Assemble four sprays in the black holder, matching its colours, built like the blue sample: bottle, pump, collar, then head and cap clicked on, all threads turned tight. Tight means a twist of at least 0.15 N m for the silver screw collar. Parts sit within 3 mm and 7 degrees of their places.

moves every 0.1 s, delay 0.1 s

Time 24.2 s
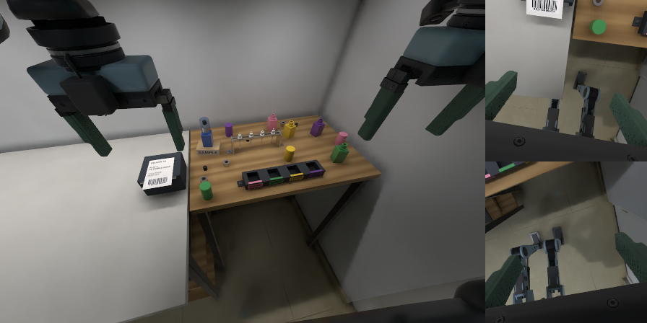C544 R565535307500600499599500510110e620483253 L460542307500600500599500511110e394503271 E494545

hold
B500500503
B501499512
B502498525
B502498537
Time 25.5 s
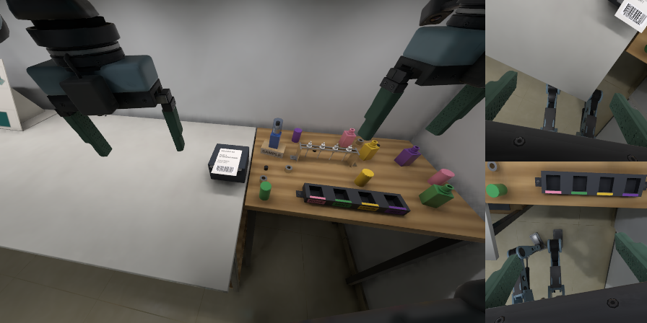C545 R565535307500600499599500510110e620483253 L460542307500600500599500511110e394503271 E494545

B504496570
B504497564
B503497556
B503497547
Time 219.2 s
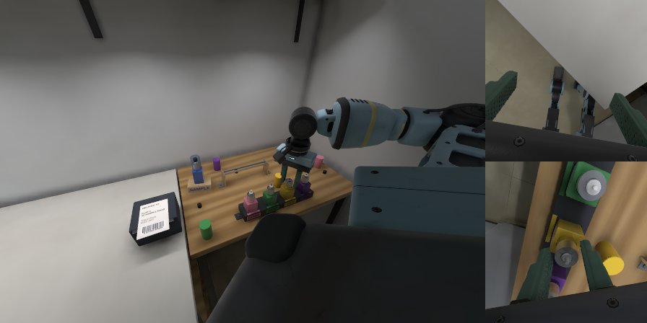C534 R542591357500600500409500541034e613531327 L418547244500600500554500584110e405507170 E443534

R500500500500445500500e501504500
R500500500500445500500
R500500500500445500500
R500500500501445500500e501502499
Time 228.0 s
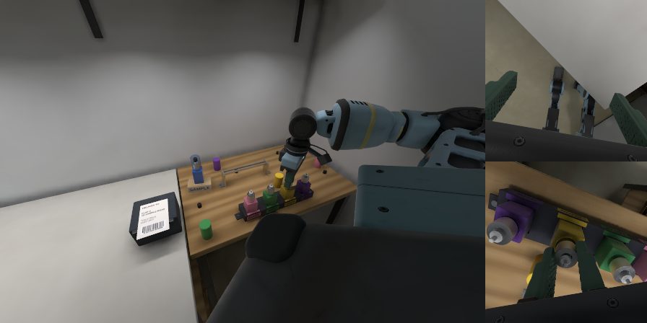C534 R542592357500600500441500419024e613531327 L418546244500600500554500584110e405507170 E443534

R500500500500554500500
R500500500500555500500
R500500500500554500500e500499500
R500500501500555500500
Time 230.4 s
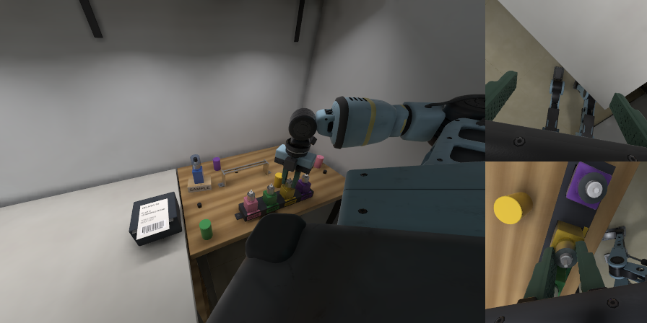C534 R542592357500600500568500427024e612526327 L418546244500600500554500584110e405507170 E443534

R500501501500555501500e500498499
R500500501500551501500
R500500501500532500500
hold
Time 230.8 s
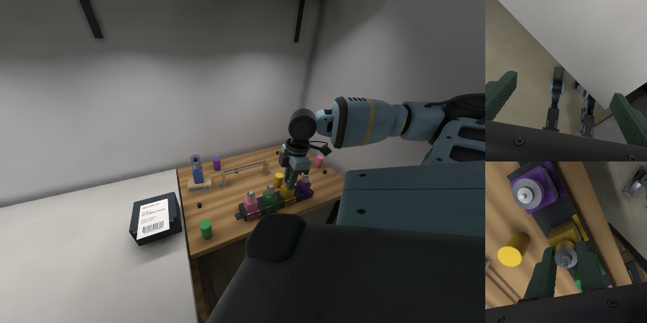C534 R542592357500600499499499400024e612525327 L418546244500600500554500584110e405507170 E443534

R500500500501502500500
hold
hold
R500500500500500500510
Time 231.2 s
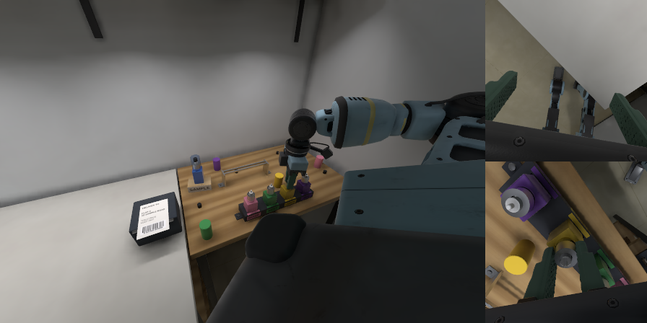C534 R542592357500600500495500400024e612525326 L418546244500600500554500584110e405507170 E443534

hold
hold
hold
R500500500500496500500
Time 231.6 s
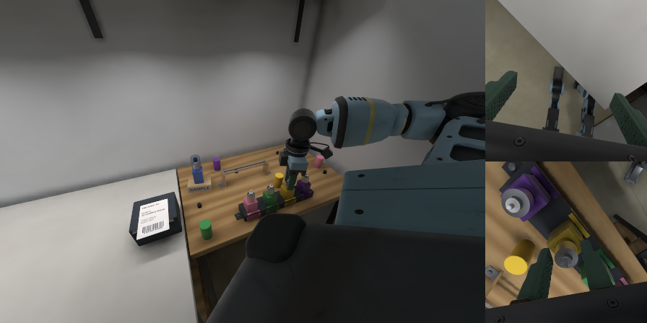C534 R542592357500600500495500400034e612525326 L418546244500600500554500584110e405507170 E443534

R500500500500477500500
R500500500500456500500e500505501
R500500500500447500500
R500500500500445500500
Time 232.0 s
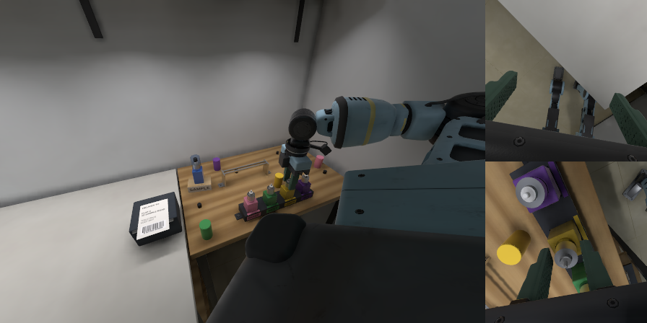C534 R542592357500600500538500407034e613526326 L418546244500600500554500584110e405507170 E443534

R500500500501445499500e500504501
R500500500501445500500
R500500500500446500500
R500500500500445499500e500503501
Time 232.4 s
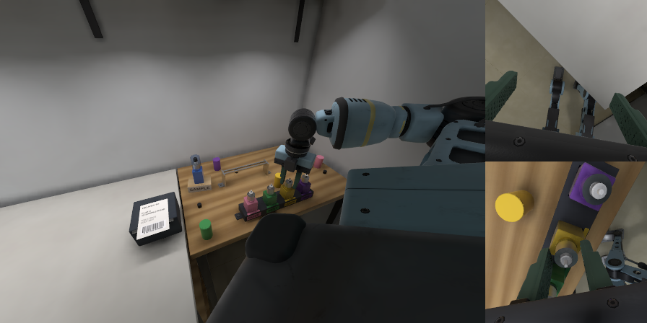C534 R542592357500600500593500464034e613527326 L418546244500600500554500584110e405507170 E443534

R500500500500444499500
R500500500500445500500
R500500500500445500500e502505500
R500500500500445500500
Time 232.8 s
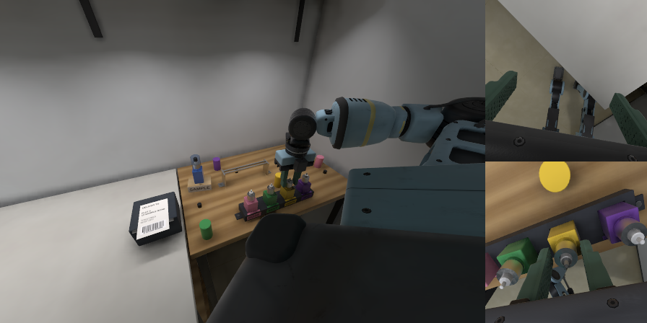C534 R542592357500600500590500544034e613528327 L418546244500600500554500584110e405506170 E443534

R500500500500445500500
R500500500501445500500
R500499500501445500500e499505501
R500500500500445499500
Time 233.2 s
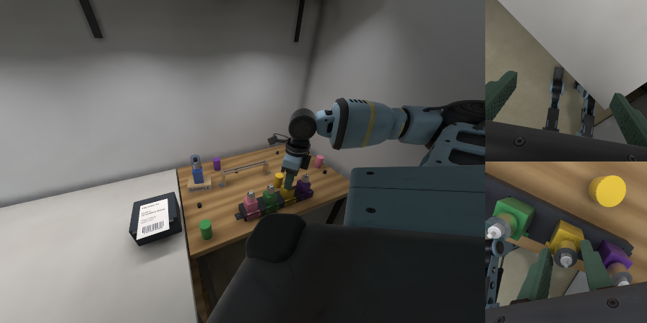C534 R542592357500600500529500596034e613529327 L418546244500600500554500584110e405507170 E443534

R500500500500445499500
R500500500500445500500
R500500500501445500500e500503500
R500500500501445500500
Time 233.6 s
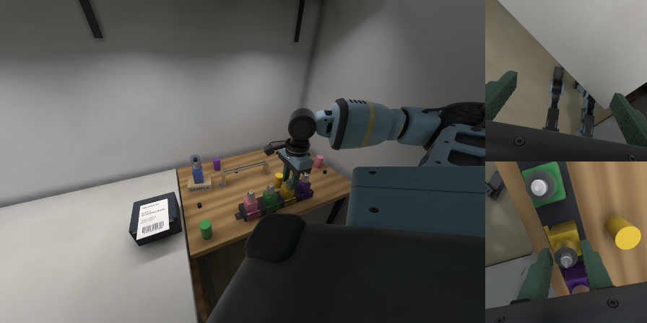C534 R542592357500600500449500586034e613530327 L418546244500600500554500584110e405507170 E443534

R500500500500445500500
R500500500500445499500e500503501
R500500500501445500500
R500500500500445500500
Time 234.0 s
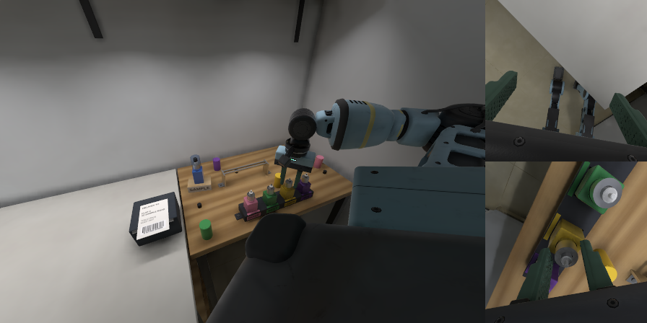C534 R542592357500600500402500521034e613531327 L418547244500600500554500584110e405507170 E443534

R500500500500445500500e499503501
R500500500500445500500
R500499500501446500500
R500500500501449500500e500503500
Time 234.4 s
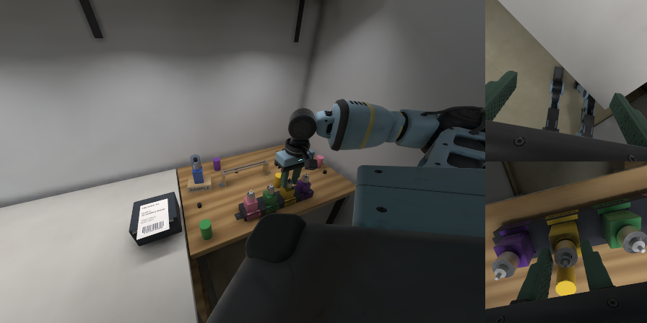C534 R542592357500600500418500443034e613531327 L418546244500600500554500584110e405507170 E443534

R500500500500468500500
R500500500500488500500
hold
R500500500500500500466
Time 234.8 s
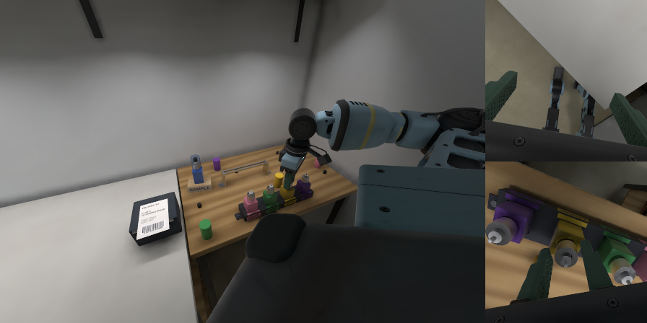C534 R542592357500600500446500416034e613532327 L418546244500600500554500584110e405507170 E443534

hold
hold
hold
R500500500500504500500
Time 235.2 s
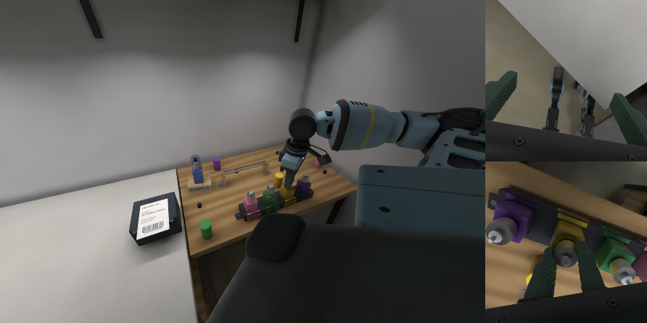C534 R542592357500600500446500416024e613532327 L418546244500600500554500584110e405507170 E443534

R500500500500523500500
R500500500500543500500
R500500500500552500500e500500500
R500500500500554500500
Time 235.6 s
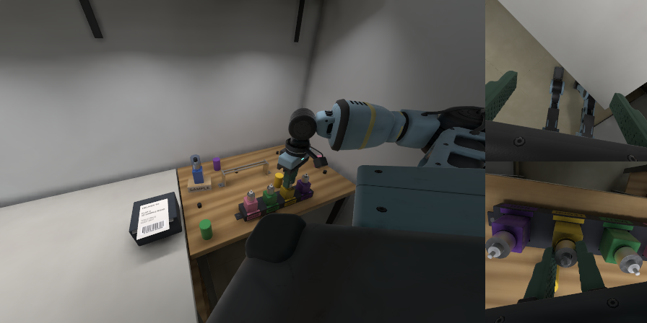C534 R542592357500600500416500446024e613531327 L418546244500600500554500584110e405507170 E443534

R500500501500555500500
R500500501500555500500e501499500
R500500501500555501500
R500501500500555501500
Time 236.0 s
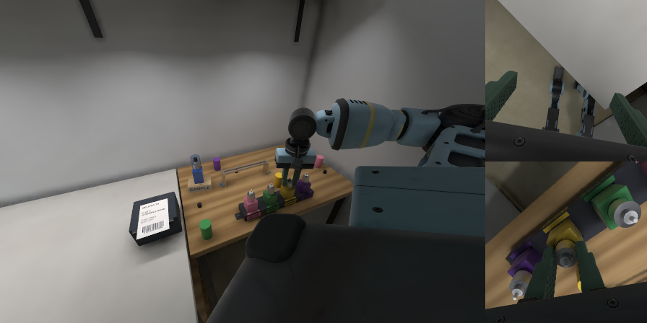C534 R542592357500600500403500524024e613531327 L418546244500600500554500584110e405507170 E443534

R500501500500554500500e500499500
R500501500500555500500
R500501501500554500500
R500501501500554501500e499499500
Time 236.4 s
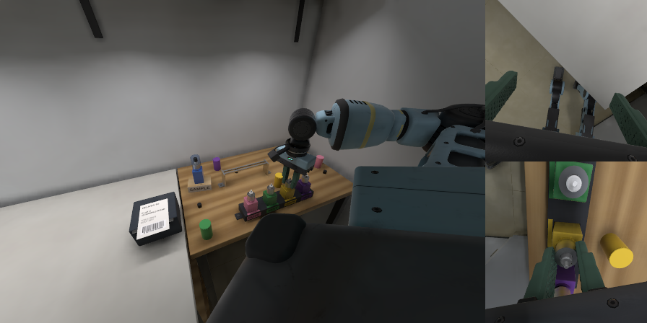C534 R542592357500600500451500587024e613529327 L418546244500600500554500584110e405507170 E443534

R500501501500555501500
R500501500500555500500
R500501500500554500500e500499500
R500501500500554500500
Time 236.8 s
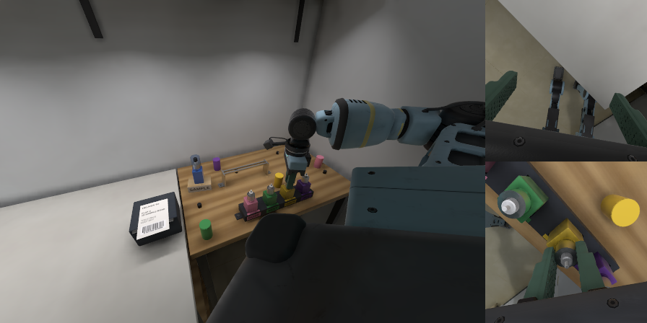C534 R542592357500600500530500595024e613529327 L418546244500600500554500584110e405507170 E443534

R500500501500554500500
R500501501500555500500e501497499
R500501500500555500500
R500500500500554500500e501499499
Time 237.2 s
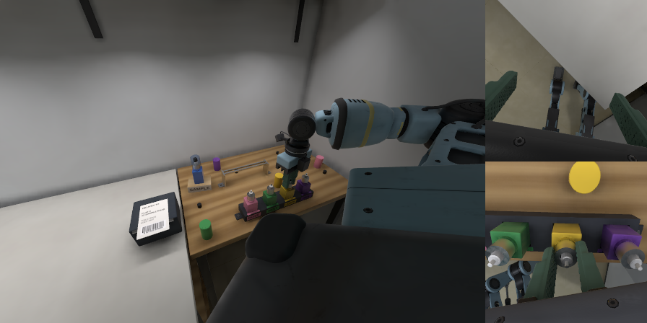C534 R542593357500600499590500544024e613528327 L418547244500600500554500584110e405507170 E443534

R500500500500555500500
R500500500500554501500e500499499
R500500500500554501500
R500501500500555500500
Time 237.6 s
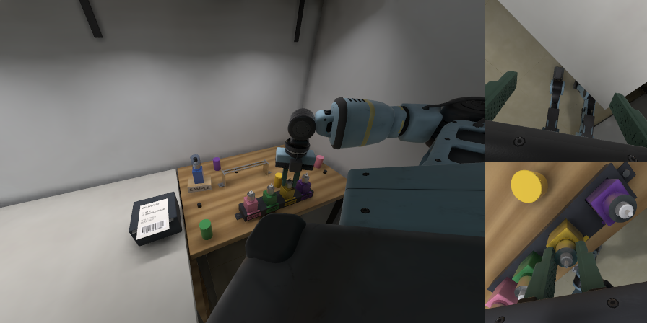C534 R542593357500600499594500465024e613527327 L418546244500600500554500584110e405507170 E443534

R500501501500555500500e499497500
R500501501500552500500
R500500501501541500500e502501499
R500500501501531500500
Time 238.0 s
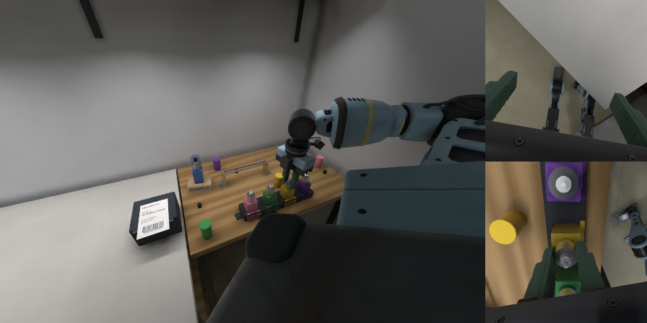C534 R542593357500600499542499409024e612526327 L418546244500600500554500584110e405507170 E443534

R500500501501526500500
R500501500500524500500
R500501500500515501500
hold
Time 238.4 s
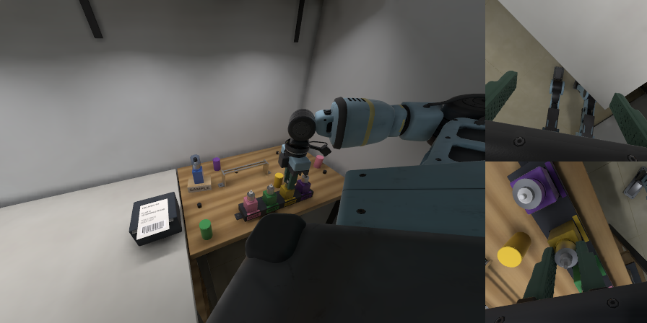C534 R542593357500600500507500400025e612525327 L418546244500600500554500584110e405507170 E443534

R500500501500501500500
hold
hold
R500500500501501500510
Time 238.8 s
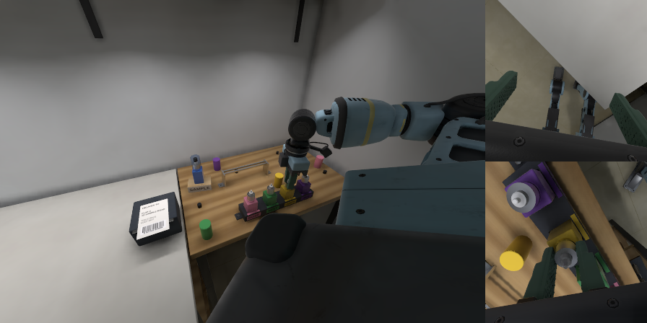C534 R542593357500600499506500400024e612525327 L418546244500600500554500584110e405507170 E443534

hold
R500500500500500500500
hold
R500500500500497500500
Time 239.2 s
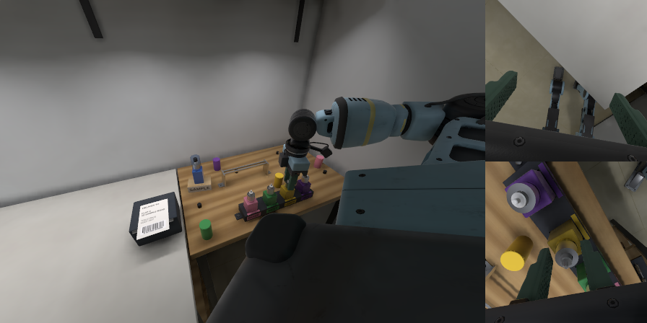C534 R542593357500600500505500400034e612525326 L418546244500600500554500584110e405507170 E443534

R500500500500481500500
R500500500500464500500e500504501
R500500500500457500500
R500501500500455500500
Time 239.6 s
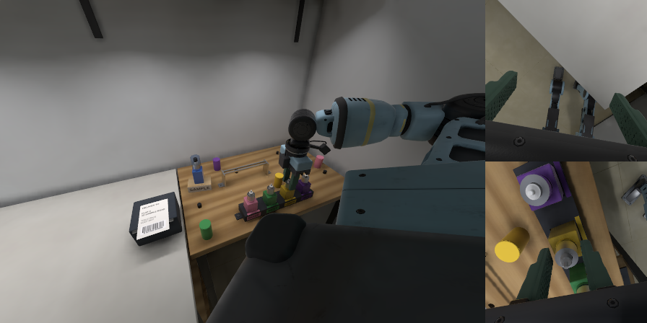C534 R542593357500600500540500408034e612526327 L418547244500600500554500584110e405507170 E443534

R500501500500455500500
R500500500501457500500e500504500
R500500500501473500500
R500500500500491500500
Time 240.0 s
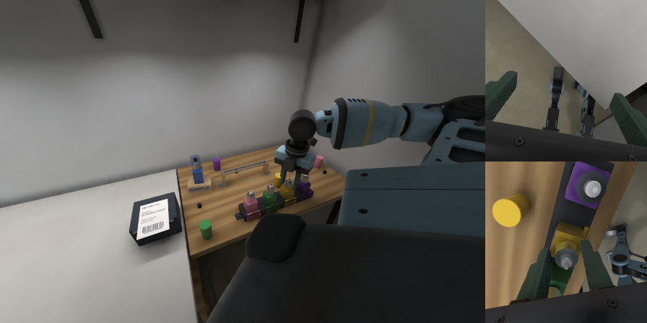C534 R542593357500600500586501450034e613527326 L418547244500600500554500584110e405507170 E443534

hold
R500500500500500500466
hold
hold
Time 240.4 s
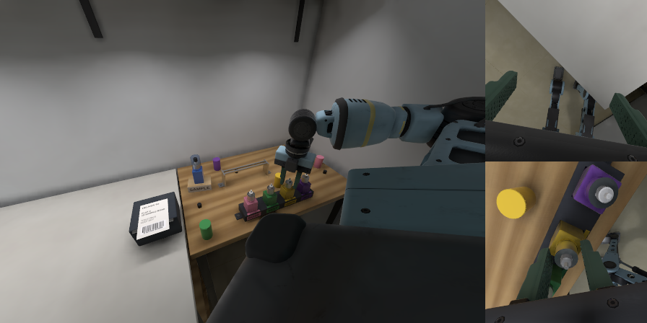C534 R542593357500600500588500453025e613527326 L418546244500600500554500584110e405507170 E443534

hold
R500500500500502499500
R500500500500507500500
R500500500500513500500
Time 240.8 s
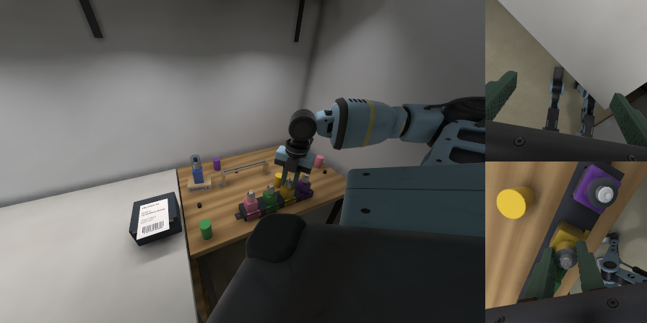C534 R542593357500600500587500451024e613527327 L418546244500600500554500584110e405507170 E443534

R500500500500517500500
R500500500500516500500
R500500500500510500500
hold
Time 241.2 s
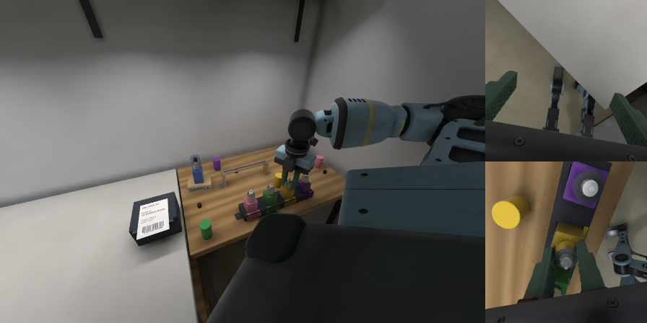C534 R542593357500600500575500434024e612526327 L418546244500600500554500584110e405507170 E443534

hold
R500500500500502501510
hold
hold
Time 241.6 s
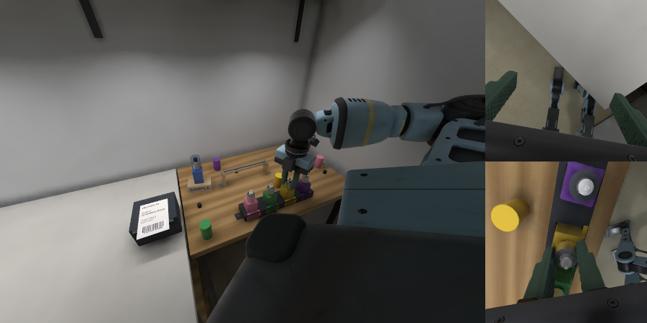C534 R542593357500600500574500432034e613526326 L418546244500600500554500584110e405507170 E443534

hold
R500499500
R500493500
R500486501
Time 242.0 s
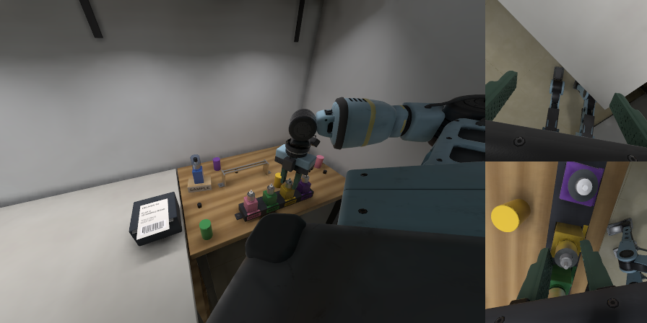C534 R542592357500600500573500432034e613526326 L418546244500600500554500584110e405507170 E443534

R500479504500499499500e499503502
R501476508500497499500e499504503
R502480521502493499500e496504506
R504488535503489498500
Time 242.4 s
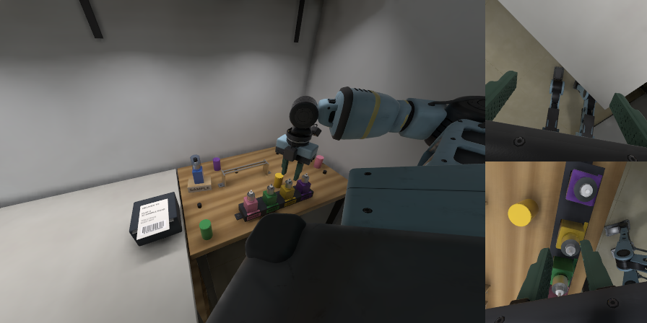C534 R543583362501600502577501436034e612527327 L418547244500600500554500584110e405507170 E443534

R505497547504486497500
R505503554505484496500
R505509555505483497500
R505513555506482497500
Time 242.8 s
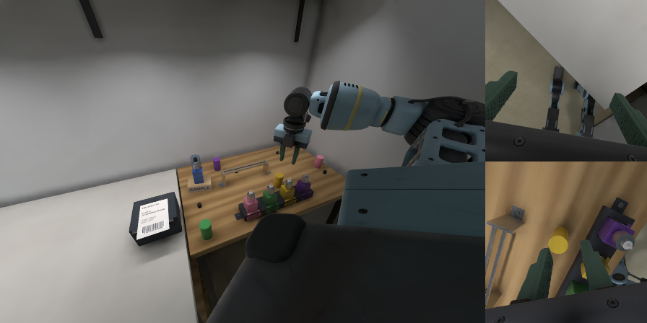C534 R545583383504600508589500455034e606530334 L418546244500600500554500584110e405507170 E443534

R506516556506482498500
R505517556506483498500
R505518555507484498500
R504519554507483499500
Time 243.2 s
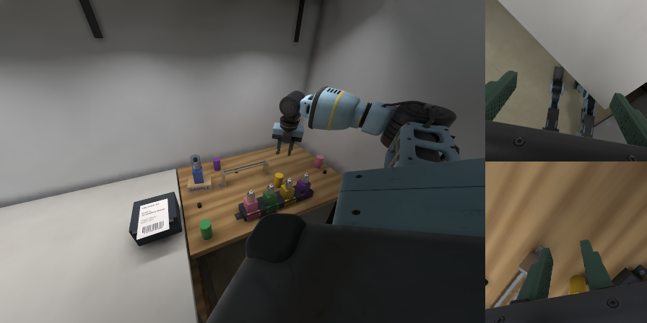C534 R547590407503599516598500479034e599535342 L418546244500600500554500584110e405507170 E443534

R504519553507483499500
R504520553507484499500
R504520550506485500500
R503518544506486500500
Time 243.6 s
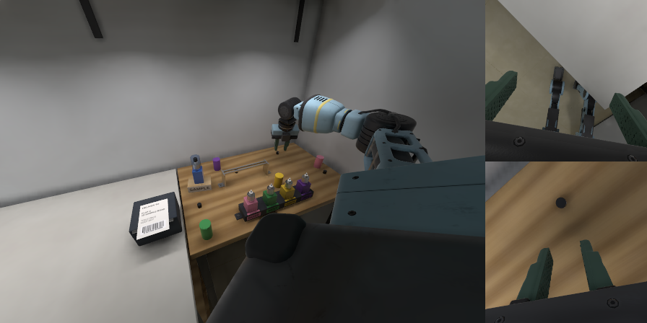C534 R549599429499597524600500503034e588542349 L418546244500600500554500584110e405507170 E443534

R502513532505490500500
R501507520503494500500
R500503510
hold
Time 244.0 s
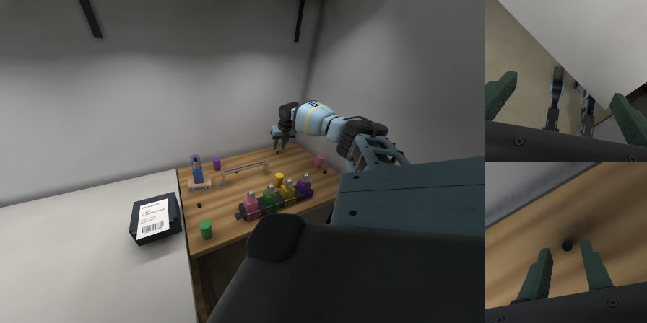C534 R550603439496596528599500514034e582547352 L418546244500600500554500584110e405507170 E443534

R500500501501500500500
hold
hold
R500503500
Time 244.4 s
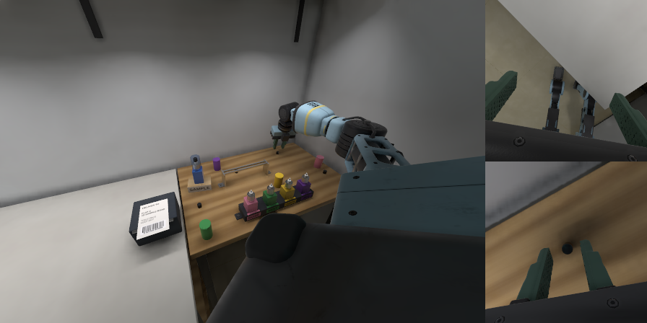C534 R550603439496596529599500514034e582547352 L418546244500600500554500584110e405507170 E443534

R500506500
R500511500
R500515500
R499515500
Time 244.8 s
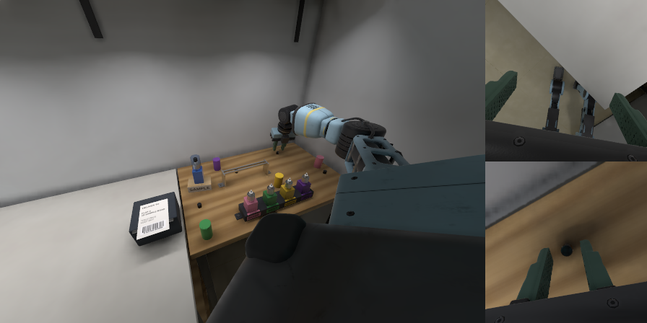C534 R550607439496596529599500514034e581548352 L418546244500600500554500584110e405507170 E443534

R499512500
R500507500
R501503500
R501501500
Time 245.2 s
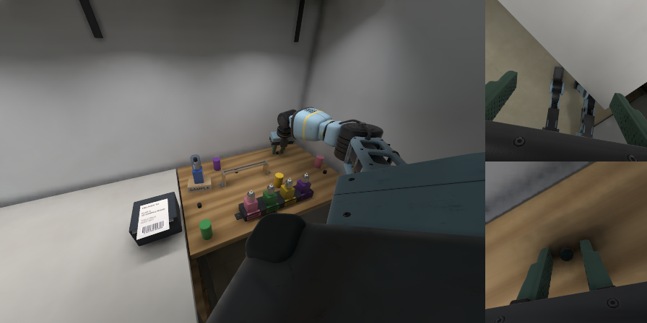C534 R550611439496596529599500514034e581549352 L418546244500600500554500584110e405507170 E443534

hold
R500500500501500500466
hold
R500500500500500500500
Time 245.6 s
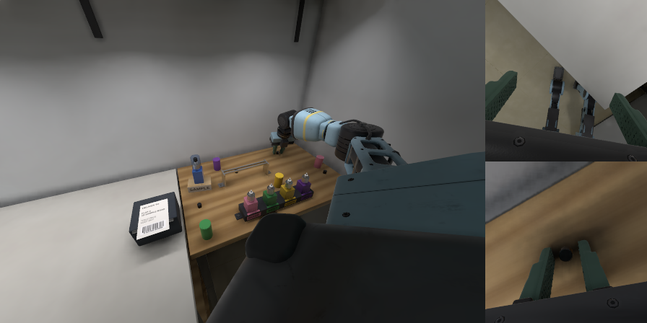C534 R550611439496595529599500514015e582549352 L418546244500600500554500584110e405507170 E443534

hold
hold
hold
R500495496
R501490491500499500500
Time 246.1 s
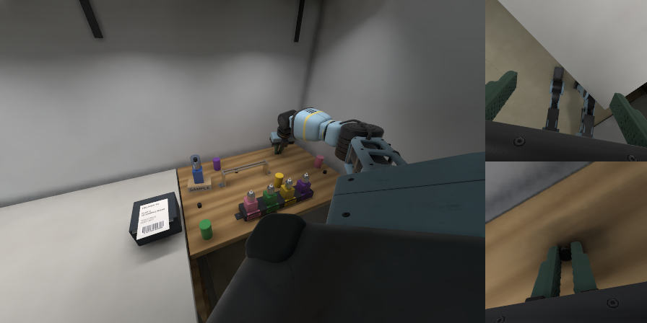C534 R550611439496596529599500514014e582548352 L418546244500600500554500584110e405507170 E443534

R503484480500498500500
R504480468500497500500
R506478458500496500500e537470478
R506479452499495500500e537473473
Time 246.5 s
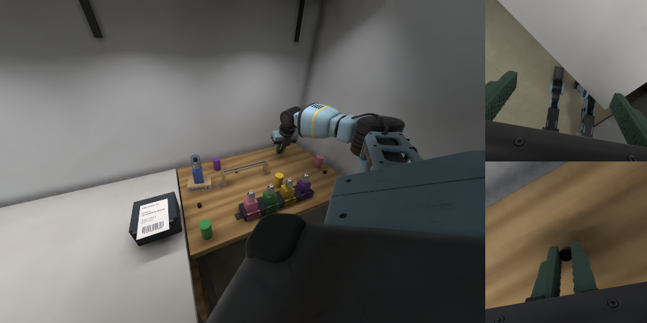C534 R551603428495595530598499517014e595538345 L418546244500600500554500584110e405507170 E443534

R506480450499495501500e534473471
R506480450499495500500e530473470
R507481450499495500500e527477469
R507481450499495500500e525478467
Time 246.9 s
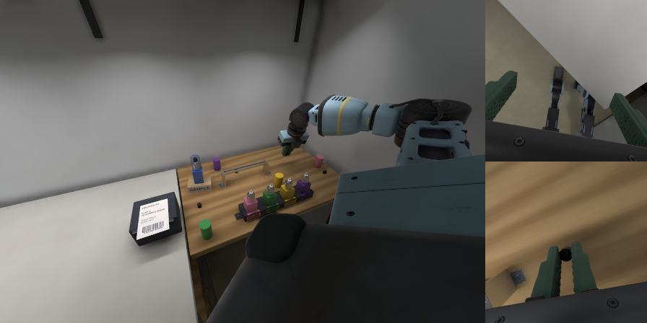C534 R553595407493595530597499525014e608527332 L418547244500600500554500584110e405507170 E443534

R506481450499495500500e523480465
R506481449499495500500e521482464
R506482449499495500500e520485462
R506482450499495500500
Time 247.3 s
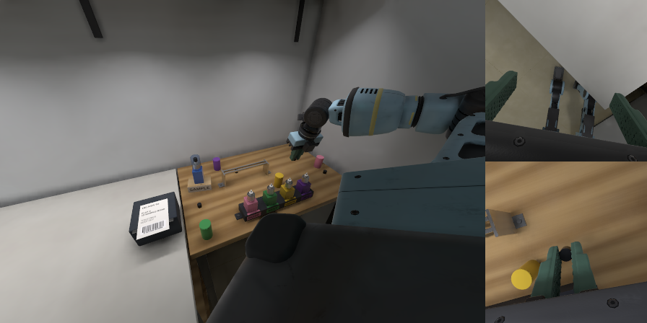C534 R556586386491595529595499532014e618519316 L418546244500600500554500584110e405507170 E443534

R506484454499495500500
R505486460499496500500
R504490471499497500500
R502494482499498500500
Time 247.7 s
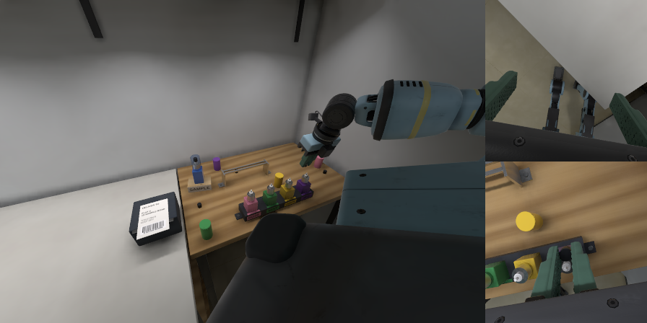C534 R558579367489596528593500538014e623515301 L418546244500600500554500584110e405507170 E443534

R501497492
hold
hold
hold
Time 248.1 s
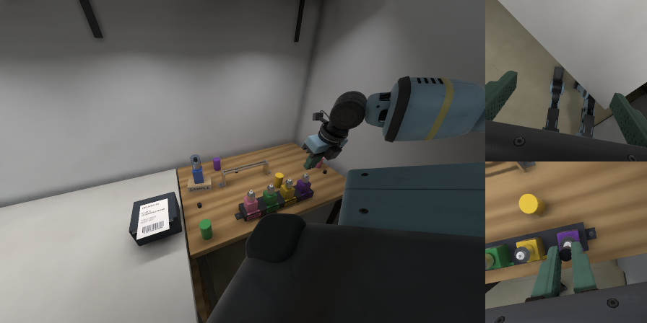C534 R559578364489596527592500539014e623514300 L418546244500600500554500584110e405507170 E443534

R500502500
R500504500
R500507500
R500509500
R500510500
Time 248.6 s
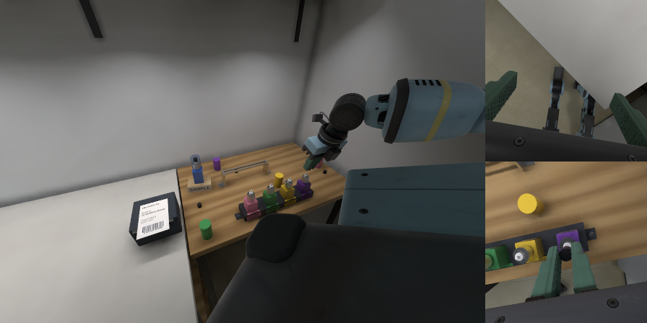C534 R559580364489596527592500539014e623514300 L418546244500600500554500584110e405507170 E443534

R500509500
R500508500e502505501
R500507500
R500507500
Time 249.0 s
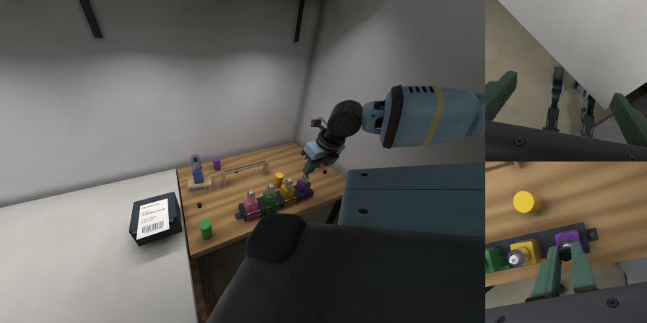C534 R559584364489596527592500539014e623516301 L418546244500600500554500584110e405507170 E443534

R500507500500500500500
R500508500
R500508500
hold
